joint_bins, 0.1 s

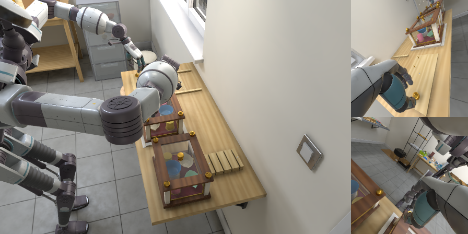R joints 124 36 -107 101 123 -101 -130, 586 -140 203, 0 0 -100, -97 -23 0, 27, tips 21 34 153, 34 82 154, 8 81 154. L joints 92 84 -86 106 103 -39 -34, 610 456 74, 0 0 -100, -71 71 0, 36, tips 21 -30 153, 34 -86 154, 9 -86 155. Torso joints 460. Base. Camera 473 -1040 1067, 19 69 -70, 97 -25 1

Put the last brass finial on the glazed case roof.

127 125 129 128 127 127 126 58 128 128 128 128 128 128 128 128 128 128 128 128 128 128 128 128 77 128 128 128 128 128 128 128 128 128 128 128 128 128
